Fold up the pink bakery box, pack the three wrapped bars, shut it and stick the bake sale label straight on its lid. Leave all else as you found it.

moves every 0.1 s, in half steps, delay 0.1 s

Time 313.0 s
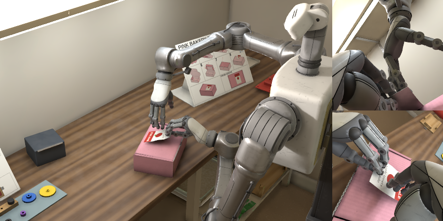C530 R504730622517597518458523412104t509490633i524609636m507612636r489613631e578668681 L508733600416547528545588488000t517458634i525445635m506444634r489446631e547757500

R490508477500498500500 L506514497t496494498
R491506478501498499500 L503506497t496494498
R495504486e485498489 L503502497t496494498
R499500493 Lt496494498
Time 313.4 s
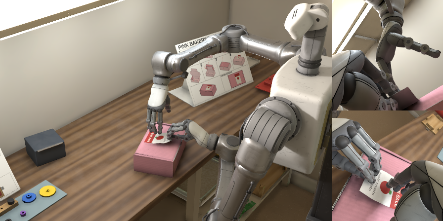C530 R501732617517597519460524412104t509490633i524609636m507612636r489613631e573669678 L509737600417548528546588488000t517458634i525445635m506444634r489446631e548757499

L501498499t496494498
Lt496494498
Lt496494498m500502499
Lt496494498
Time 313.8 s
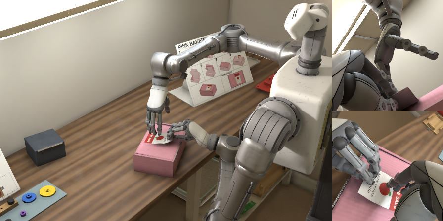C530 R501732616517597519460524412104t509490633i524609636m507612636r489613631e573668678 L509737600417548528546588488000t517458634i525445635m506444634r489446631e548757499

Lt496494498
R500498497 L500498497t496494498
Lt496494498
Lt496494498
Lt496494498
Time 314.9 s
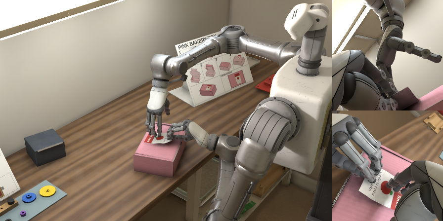C530 R501735616516597519460524411104t509490633i524609636m507612636r489613631e573670678 L509737600417548528546588488000t517458634i525445635m506444634r489446631e548757499

R501514499 Lt496494498
R503512497 Lt496494498i499503499
Ri501505499m499501500 L501498499t496494498
Rm499502500 Lt496493498
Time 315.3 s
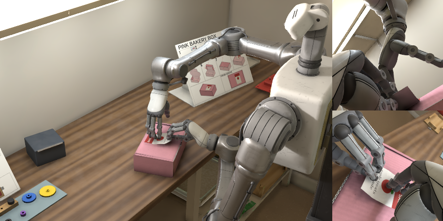C530 R501737616515597518460523411104t509490633i524609636m507611635r489613631e573672678 L509737600417548528546588488000t517458634i525445635m506444634r489446631e548757499

R503508500i501506498m499503500 Lt496493498
Lt496493498
Rm499503500 Lt496494498i499504499
Rm499504500 Lt496494498
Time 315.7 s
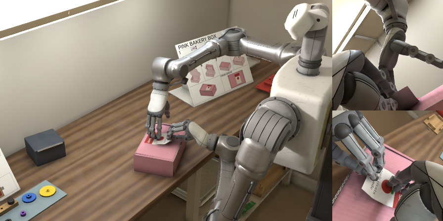C530 R501737616515597518460522411104t509490633i525615634m507611635r489613631e574673678 L509737600417548528546588488000t517458634i525445635m506444634r489446631e548757499

Ri501500500 Lt496494498
R503508500i501499500 Lt496493498
R503510500 Lt497493498
Ri500498501m499505501 Lt497493498
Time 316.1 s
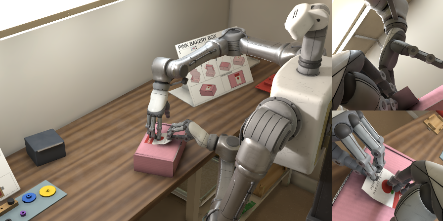C530 R501737616515597517460522411104t509490633i525615634m507611635r489613631e574673678 L509737600417548528546588488000t517458634i525445636m506444634r489446631e548757499

Lt497493497m500503499
Ri500497501 Lt497493497i499505498
Ri500497501m499506500 Lt497493497
Ri500497501 Lt497492498
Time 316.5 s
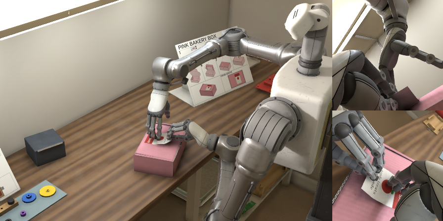C530 R501737616514597517460522411104t509490633i525614634m507611635r489613631e574673678 L509737600417548528546588488000t517458634i525445636m506445634r489446631e548757499

Ri500497501m499507500 Lt497492497i500503499m500502499
Lt498495498i500502499m500501499
Lt499499500i500501500m500501500
Rm499508500 Lt500501500i499500500m500499500
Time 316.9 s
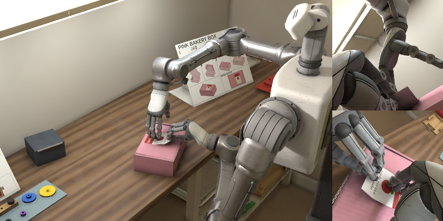C530 R501737616514597517460521411104t509490633i525613635m507611635r489613631e574673678 L509737600417548528546588488000t517458634i525445635m507445634r489446631e548757499

Li499499500r500499500
Rm498508500 Lt500501500m500498500r500498500
Rm498508500 Lt500501500i500498500
Ri500499500 Lt499504500i500496500m500496500r500496500
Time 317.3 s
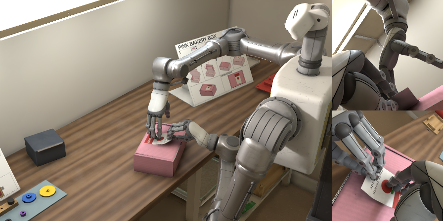C530 R501737616514597517460521411104t509490633i525612635m507611635r489613631e574673678 L509737600417548528546588488000t517460634i524445635m507444634r489445631e548757499

Rm498509500 Lt499508499i501489500m500491500r500491500
Ri500499500 Lt499509500r500491500
Ri500498500 Lt499507500i500493500m500494501r500492501
Ri500498501 Lt499505500
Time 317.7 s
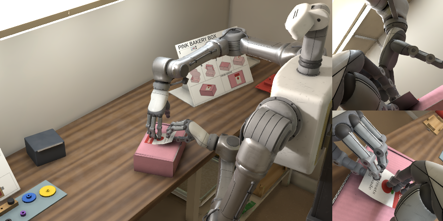C530 R501737616514598517460521411104t509490633i525611635m506612636r489613631e574673678 L509737600417548528546588488015t516467634i525436635m507436634r489437631e548757499

Ri500501500m499509499
hold
Ri500503499 Lt500500501
L502498496t500499500
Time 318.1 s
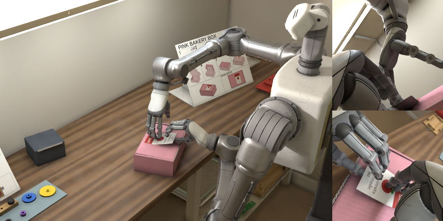C530 R501737617514598517460521411104t509490633i525610635m507612636r489613631e574673678 L509737600417548528546588488022t515471634i525433635m507434635r489433632e548757499

L506500495t500498500
Rm498509499 L510500493t500498500
Rm498510499 L517498492t500498500
L523496493t500498500
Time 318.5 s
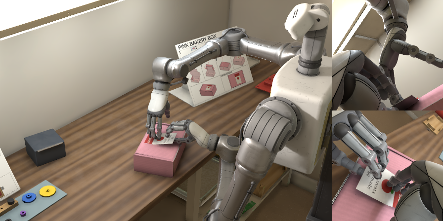C530 R501737616514598517460521411104t509490633i525613635m507612635r489613631e574673678 L510737600417548528546588488020t515470634i525433635m507434635r489433632e548757499

R501510499 L530496492
Rm496505500 L537496491t500498499
Rm495503500 L544494490
Rm494501501 L546492488t501498499
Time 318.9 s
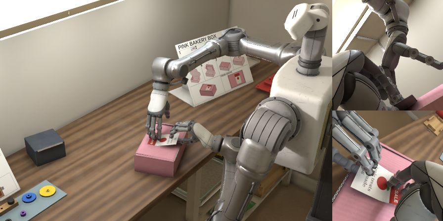C530 R501737616514598517461521410104t509490633i525613635m509619634r489613631e574673678 L514737598417548528546588488020t515469635i525433635m507434635r489433632e551758498

Rm494499501 L546494488
Rm494497502 L539494489t500498499
Rm495496502 L519498494
Rm497494502 L504500499499500499500e497498503
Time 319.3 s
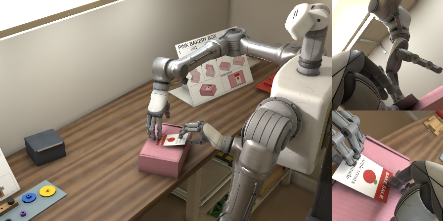C530 R501737616514598517461521410104t509490633i525613635m506620634r489613631e574673678 L523736596417548528546588488017t516467634i525433635m507434635r489433632e556759497

Rm497493502
Rm497492503
Rm497491503
Rm497490503 Lt500501501
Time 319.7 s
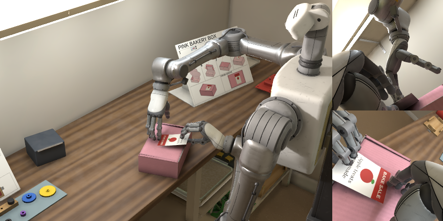C530 R501737616514598517461521410104t509490633i525613635m506619634r489613631e574673678 L523736596417548528547588487017t516467634i525433635m507434635r489433632e556759498

Rm497489503 L497500500
Rm497488503 L494500500
Rm498487502 L493500501
Rm498487502 L494502503
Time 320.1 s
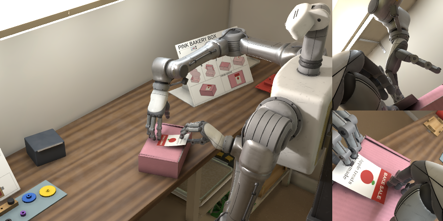C530 R501737615514598517461521410104t509490633i525613635m506617635r489613631e574673678 L523736596417548528547588487018t515468634i525433635m507434635r489433632e556759498

Rm498487502 L496502501
L496500501
hold
Rm499490502
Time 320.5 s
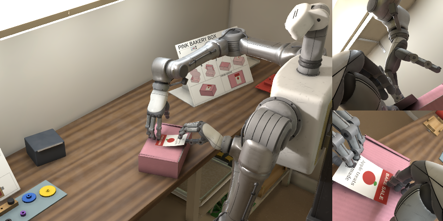C530 R501737615514598517461521410104t509490633i525613635m505613635r489613631e574673678 L521736596417548528547588487018t515468634i525433635m507434635r489433632e555758498

Rm500491502
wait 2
Rm501492502 Lt500501500
Rm501493502
L501500501
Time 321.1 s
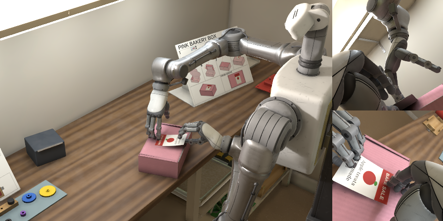C530 R500737616514598517460521411104t509490633i525613635m505611635r489613631e574673678 L521736597417548528547588487018t515468634i525433635m507434635r489433632e555758498

hold
hold
R507500505m501494502
R510488505
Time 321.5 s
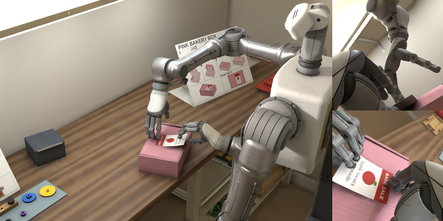C530 R501737616514598517460521411104t509490633i525613635m506611635r489613631e574673678 L521736597417548528547588487019t515469635i525433635m507434635r489433632e555758498

R513478502 L499498499
R513474496m500503499 L497496497
R517478492m500506498 L493496498
R519486494m500506498 L489496499
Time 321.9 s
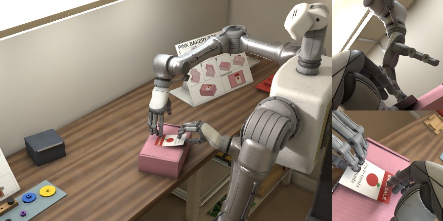C530 R503733616516597519460524411104t509490633i525613635m507607637r489613631e574670679 L521736597417548528547587487019t515469635i525433635m507434635r489433632e555758498

R516494494 L486496499
R513498496 L486496499
R510498496 L487498498t500499499
L490498498
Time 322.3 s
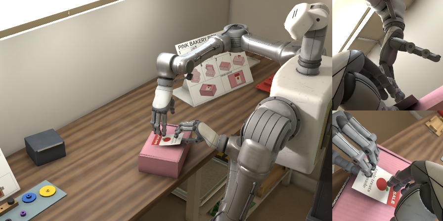C530 R506732616516597519460524411104t509490633i525613635m507612635r489613631e576669680 L517736597417548528547588487019t515469634i525433635m507434635r489433632e553758498

hold
L499500499
Lt500500501
hold
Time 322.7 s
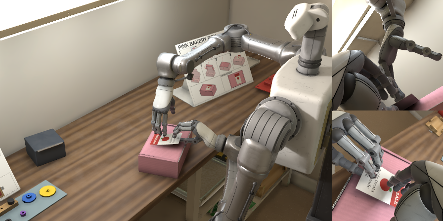C530 R506732615516597519460524411104t509490633i525613635m507612635r489613631e576669680 L516736597417548528547588487018t516468634i525433635m507434635r489433632e552758498

hold
hold
R503512497
R502524496
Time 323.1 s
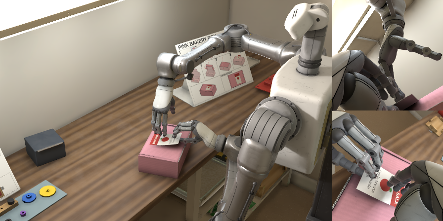C530 R506732615516597519460524411104t509490633i525613635m507612635r489613631e576669680 L516736597417548528547588487018t515468635i525433635m507434635r489433632e552758498

R500526497
R501518499 Lt500501500
R503514497
R503514497
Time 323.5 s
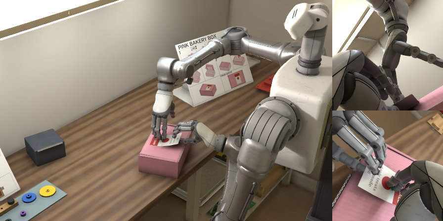C530 R506737615516597519460524411104t509490633i525613635m507612635r489613631e576672680 L516736597417548528547588487019t515468635i525433635m507434635r489433632e552758498

R501512499m499501501
R503512500m499503501
hold
Rm499504501
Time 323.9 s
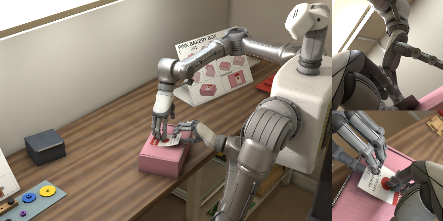C530 R506737615515597517460522411104t509490633i525613635m507610634r489613631e577673680 L516736597417548528547588487019t515469635i525433635m507434635r489433632e552758498

Rm499505501
hold
Rm498506502 Lt500499499
Ri500499500
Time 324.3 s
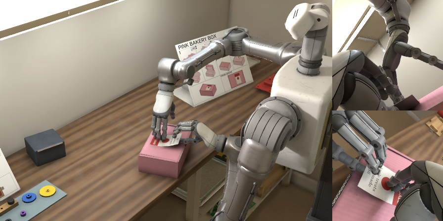C530 R506738615514598517460521411104t509490633i525613635m507610635r489613631e577673680 L516736597417548528547588487019t515469635i525433635m507434635r489433632e552758498

Rm498507501
R503512500506502495500 Lt500499500
Ri500501500m498508500 L503498497t500498500
Rm498508500 L504498496
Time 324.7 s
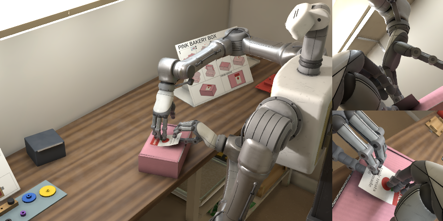C530 R506737615514598517460521411104t509490633i525612635m507610636r489613631e577673680 L517736597417548528547588487018t516468634i525433635m507434635r489433632e552758498

Rm498509500 L509500495t500498500
L512500495
Rm498510500 L514498495
L512498495
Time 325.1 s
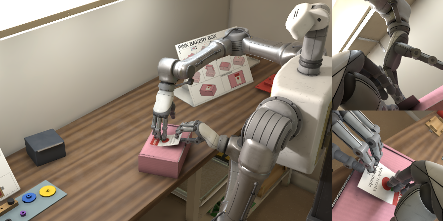C530 R506737615514598517460521411104t509490633i525613635m507611636r489613631e577673680 L519736596417548528547588487016t516466634i525433635m507434635r489433632e553758497

hold
Rm498510499
Rm498511499
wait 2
Rm498512499
hold
L499500496
Rm498512498
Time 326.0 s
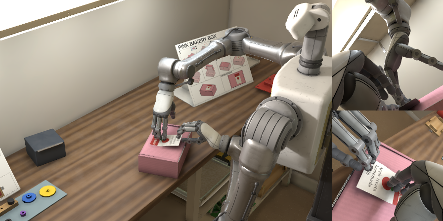C530 R506737615514598517460521411104t509490633i525613635m507611636r489613631e577673680 L520735596417548528547588487016t516466634i525433635m507434635r489433632e554758497

hold
Rm498513498
hold
Lt500501500i500499500m500498500r500499500
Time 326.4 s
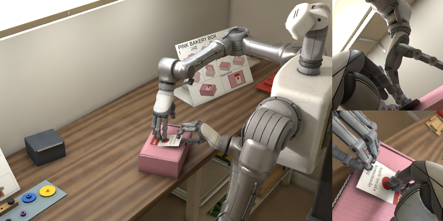C530 R506737615514597517460521411104t509490633i525613635m506612635r489613631e577673680 L520736596417548528547588487016t516466634i525433635m507434635r489433632e554758497

R499506496 L503498489t499504500i500495500m500495500r500495500
R499498493m498513499 L513494475499500499500t499508500i500492500m500492500r500492500
R502490490e488484495 L520492460497500497500t498510500i500490500m500490500r500490500e510502472
R510484491 L530490449499500496500t498511500i500489500m500489500r500489500e515500465
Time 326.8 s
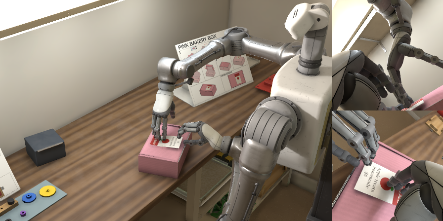C530 R506737615515597518460522411104t509490633i525613635m505620635r489613631e577673680 L521735593417549528547587487027t515471634i525427635m507427635r489427632e555758495

R522482491m501497500 L534490445497498494500t498509500i500491500m500491500r500490500e519498461
R533486489m502490501 L534490448496498496500t499506500m500494500r500494500e522498461
R536496489m502490501 L529492455
R532510490m501493501 L523494460497500497500
